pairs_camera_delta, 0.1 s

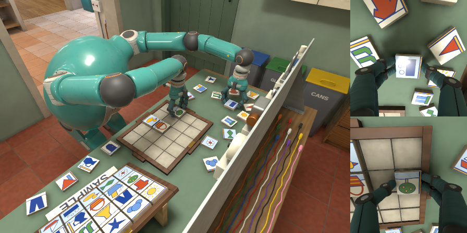R 11 -31 939, 1 70 71, 60 -57 56, 52, tips 0 -35 146, 12 34 147, -12 34 147. L 278 -67 994, -2 74 67, 78 44 -45, 51, tips 0 34 145, 12 -34 147, -12 -34 147. Base. Camera 657, 2 -73 -68

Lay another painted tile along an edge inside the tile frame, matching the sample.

R: position x=+0 y=-4 z=-4 grip=+4 thumb thumb_x=+0 thumb_y=-2 thumb_z=+0 index index_x=+0 index_y=+3 index_z=+0 middle middle_x=+0 middle_y=+3 middle_z=+0 | L: position x=-1 y=-5 z=-4 rotation rx=+0.0 ry=+0.2 rz=+0.2 grip=-15 thumb thumb_x=+0 thumb_y=-8 thumb_z=-1 index index_x=+0 index_y=+7 index_z=-1 middle middle_x=+0 middle_y=+7 middle_z=-1 | base forward=+0 left=+0 turn_left=+0.0
